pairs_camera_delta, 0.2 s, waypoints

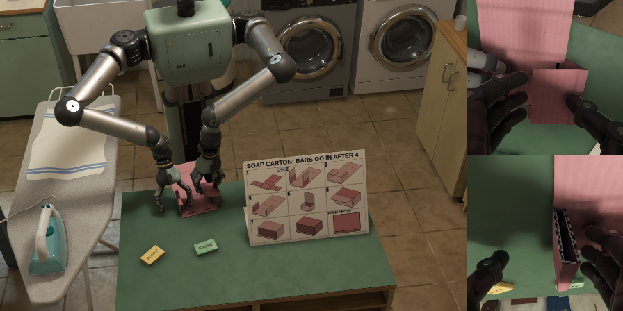R -214 184 2140, 23 95 20, 95 -26 19, 80, tips 0 -50 145, 23 50 146, 0 47 147, -23 47 147. L -99 112 2145, -8 78 63, 94 -14 30, 41, tips 0 32 145, 23 -27 147, 0 -27 147, -23 -27 146. Base. Camera 1561, -4 -75 -66

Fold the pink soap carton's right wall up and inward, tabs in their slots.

R: position x=-1 y=+6 z=+6 rotation rx=-0.3 ry=-1.3 rz=+1.4 grip=+1 thumb thumb_x=+0 thumb_y=-1 thumb_z=+0 index index_x=+0 index_y=+6 index_z=+1 middle middle_x=+0 middle_y=+0 middle_z=+0 ring ring_x=+0 ring_y=+0 ring_z=+0 | L: position x=+21 y=-32 z=-18 rotation rx=-1.7 ry=-3.5 rz=+4.1 grip=+12 thumb thumb_x=+0 thumb_y=+6 thumb_z=+0 index index_x=+0 index_y=-8 index_z=+0 middle middle_x=+0 middle_y=-8 middle_z=+0 ring ring_x=+0 ring_y=-8 ring_z=+0 | base forward=+0 left=+0 turn_left=+0.0
